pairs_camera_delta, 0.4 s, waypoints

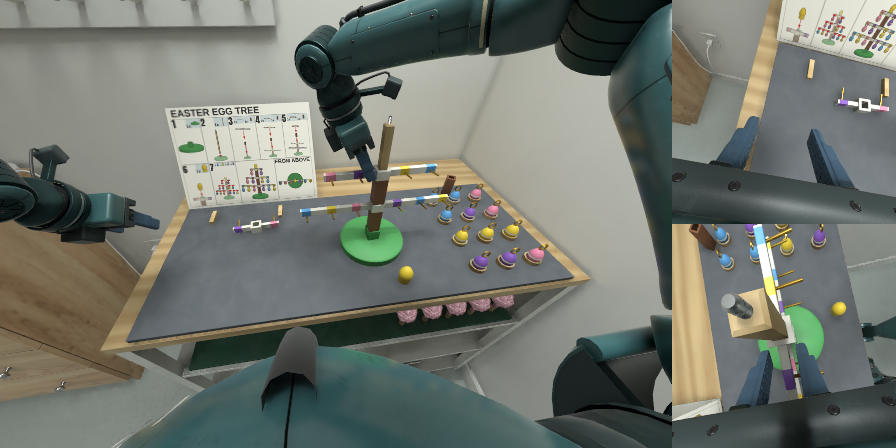R 66 -111 463, 41 60 68, 17 69 -70, 28. L -398 3 444, -8 19 98, 99 -10 10, 56. Base. Camera 1341, 0 -72 -70

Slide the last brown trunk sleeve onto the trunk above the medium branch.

R: position x=-30 y=-22 z=-23 rotation rx=+0.0 ry=-0.2 rz=-0.2 | L: position x=+0 y=+0 z=+0 rotation rx=-0.1 ry=-0.1 rz=+0.0 | base forward=+0 left=+0 turn_left=+0.0
